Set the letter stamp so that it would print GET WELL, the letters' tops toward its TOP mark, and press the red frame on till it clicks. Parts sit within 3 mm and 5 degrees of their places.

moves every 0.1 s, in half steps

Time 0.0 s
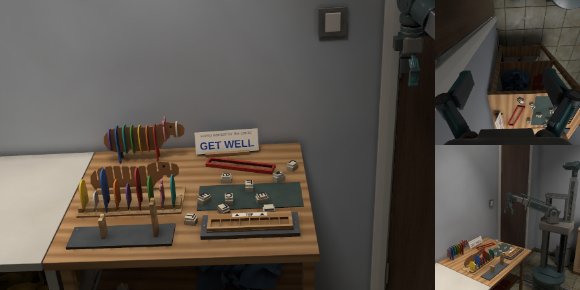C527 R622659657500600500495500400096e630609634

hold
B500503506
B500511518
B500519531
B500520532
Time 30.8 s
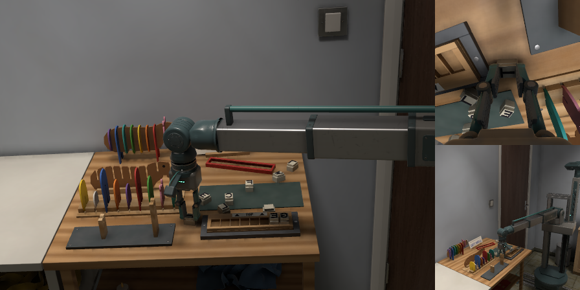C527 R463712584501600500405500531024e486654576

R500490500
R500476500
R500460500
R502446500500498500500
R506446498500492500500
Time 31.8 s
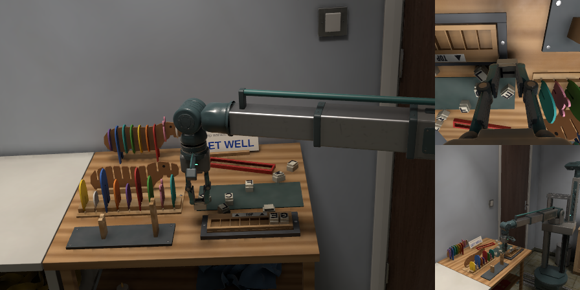C527 R470700582500600500400500502024e496643574

R612496472500376500500
R612496472500374498500
R614498472500374498500
R612500472500374498500
R608502474498380498500
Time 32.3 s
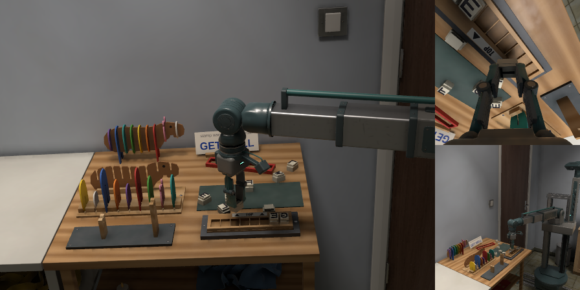C527 R496699576500600501442500419024e520642568

R596502476498392500500
R572504483500420500500
R546508489500448500500
R520520494500474498500
R506530498
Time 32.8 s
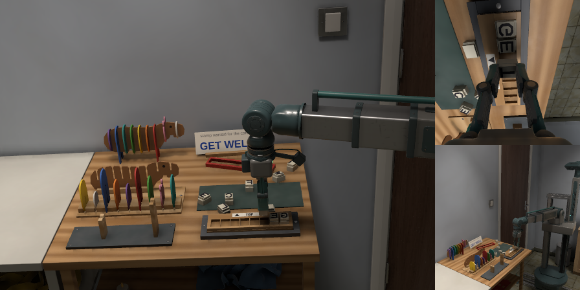C527 R511700572500600500494500400024e534643564

R500534500
R500530500
hold
hold
hold
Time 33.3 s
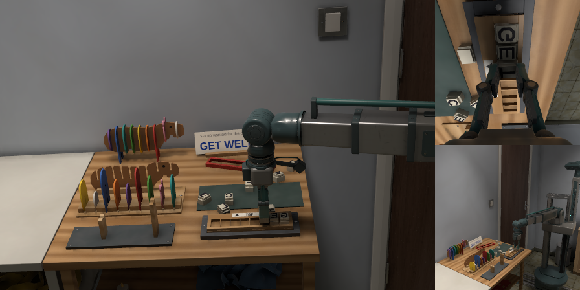C527 R511705572501600500495500400024e534648564

hold
R500504500
R500506500
R500510500
R500512500
R500514498
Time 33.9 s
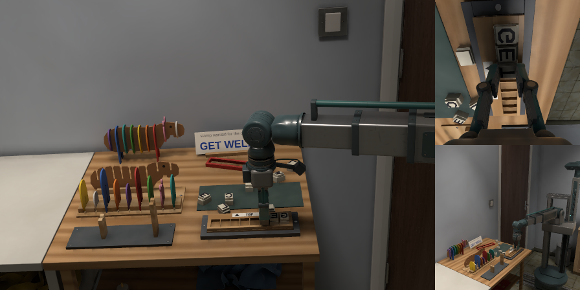C527 R511707572501600500495500400024e534649564

R500514498
hold
R500504500
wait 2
R500502500500500500520
hold
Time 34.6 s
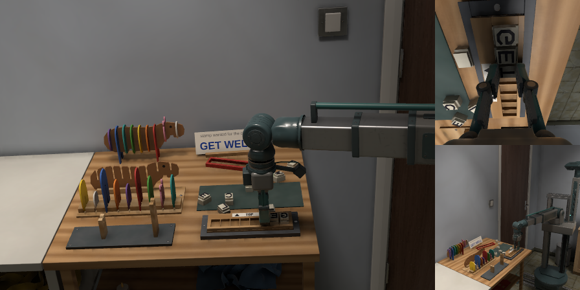C527 R511708572501600500495500400025e534650564

hold
hold
hold
hold
R500496500
R500490500
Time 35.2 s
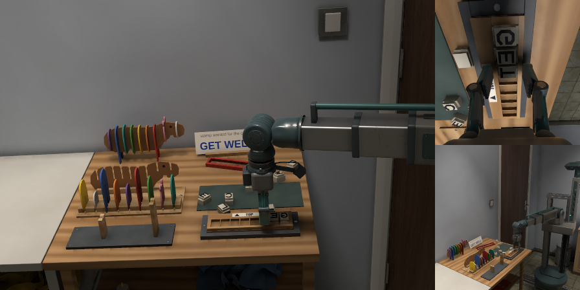C527 R511708572501600500495500400044e534650564

R500484500
R500478500
R500478502500504500500
R500482506500510500500
R502486514500532500500
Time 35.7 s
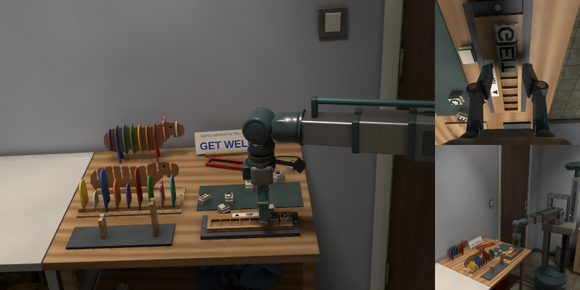C527 R511704572501600500491500400044e534647564

R506492524500562500500
R509494536500592500500
R511498544500614500500
R511498550500626500500
R511500550502632500500
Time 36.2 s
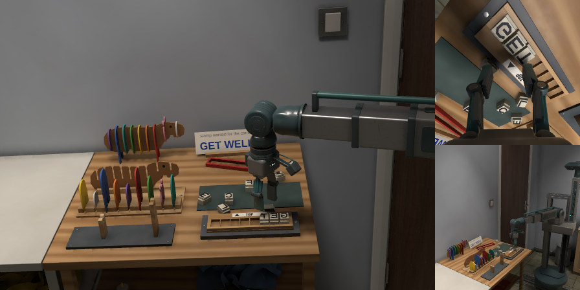C527 R513703580500600500428500430044e536646571

R511498550502628500500
R511498546502620500500
R509498538500598500500
R508498526500570500500
R504498514500540500500
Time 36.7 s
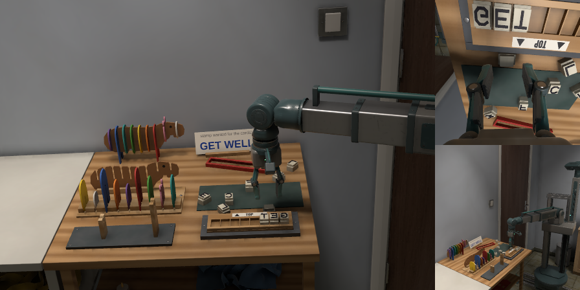C527 R515703589500600500400500496044e537646578

hold
hold
hold
hold
R500514500500500500492
R502526500
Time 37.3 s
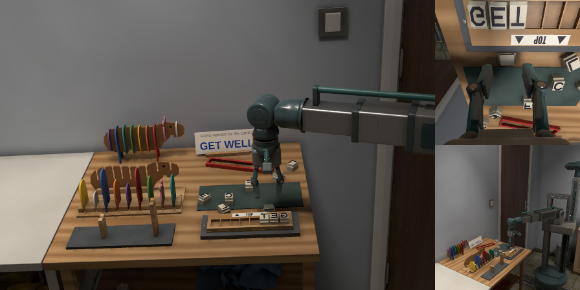C527 R515703589500600500400500501044e537646579

R502538500
R500542500
R500538500
R500532500
R500520500
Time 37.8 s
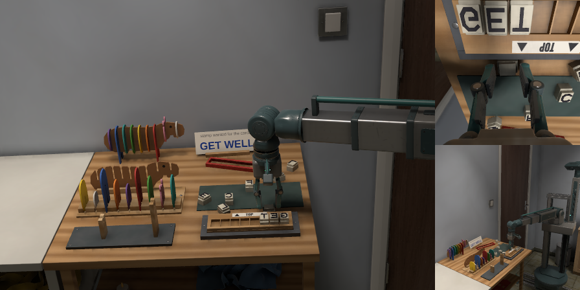C527 R515711589501600500400501501036e537652579

R500512500500500500464
hold
hold
hold
hold
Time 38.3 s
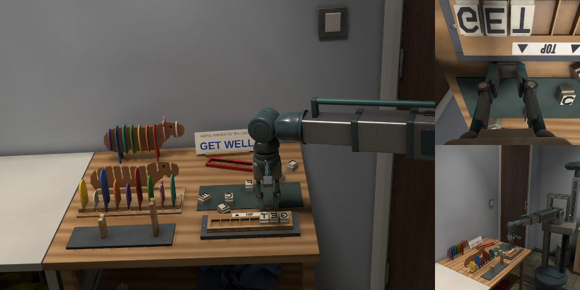C527 R515712589501600500400501501024e537654579

hold
R500498500
R500490500
R500478500
R500460500
R500448500500498500500
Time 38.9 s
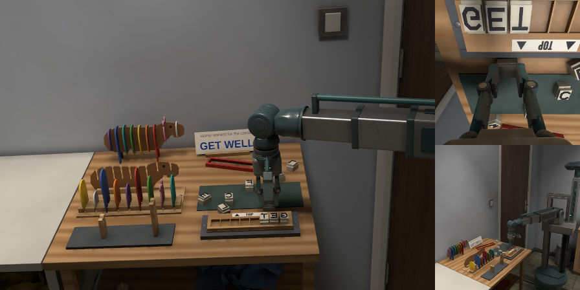C527 R515708589500600500400500501024e537651579

R498444498500492500500
R496450492500480500500
R488462482500452500500
R480474470500422500500
R473486460500396500500
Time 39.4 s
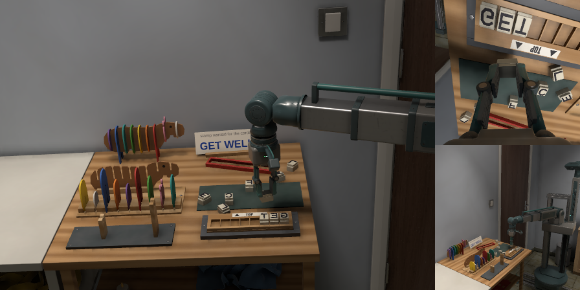C527 R513699586500600500404500471024e536643577

R471492454500380500500
R469496452500372500500
R469498452500370500500
R471500454498376500500
R473502458498388500500
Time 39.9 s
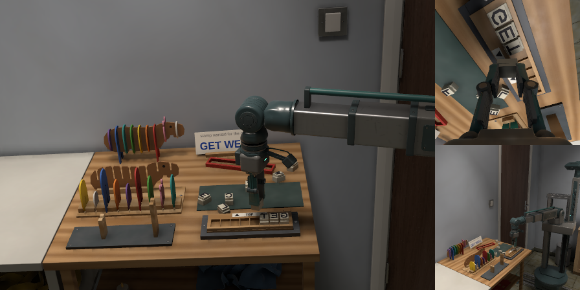C527 R507699577500600500456501410024e530642568

R481504468498416500500
R488510480500446500500
R494520490500472500500
R498530496
R500534500
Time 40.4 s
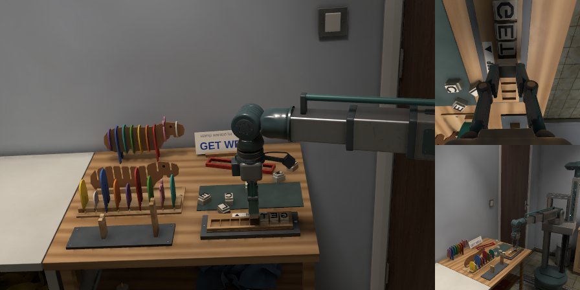C527 R504702572500600500495500400024e528644565

R500530500
R500518500
R500508500
hold
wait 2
R500502500
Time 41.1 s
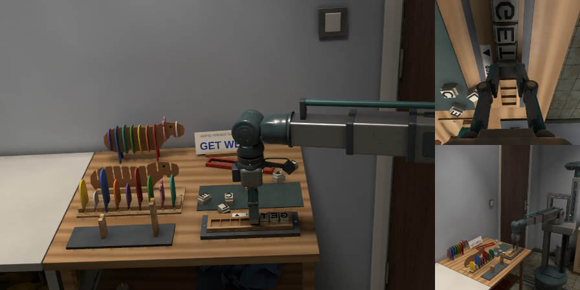C527 R504705572500600500495500400024e528648565

R500506502
R500510502
R500512502
R500512500
R500514500
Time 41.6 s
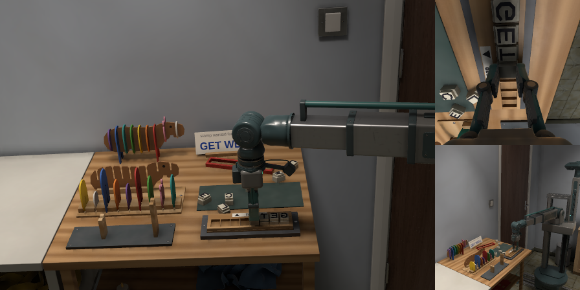C527 R504707572500600500495500400024e528649565

hold
hold
hold
R500502500500500500520
hold
hold
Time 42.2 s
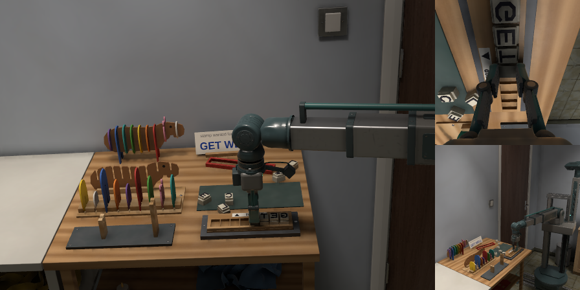C527 R504708572500600500495500400024e528650565

R500500500
hold
hold
hold
R500494500
R500488500
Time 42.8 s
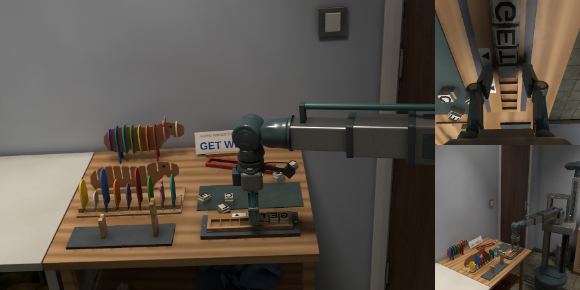C527 R504708572500600500495500400044e528650565

R500480500
R500478500
R504480508500504500500
R508484520500510500500
R519488552500524500500
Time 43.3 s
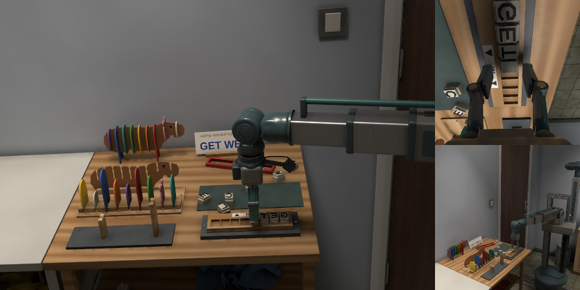C527 R505705573500600500494500400044e529647566

R529492584500540500500
R540496615500554500500
R546498631500562500500
R550500639500564500500
R550500641502566500500
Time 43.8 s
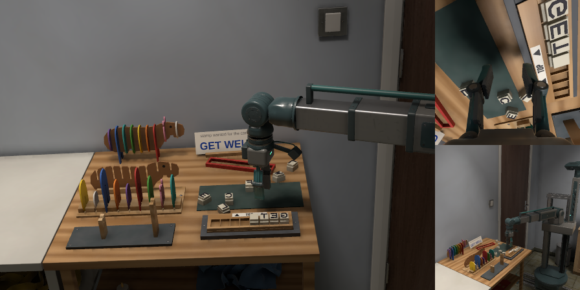C527 R513703596500600499458500409044e535646585

R552500641502566500500
R550500641502566500500
R548500633500562500500
R542502621500556500500
R533504589500542500500
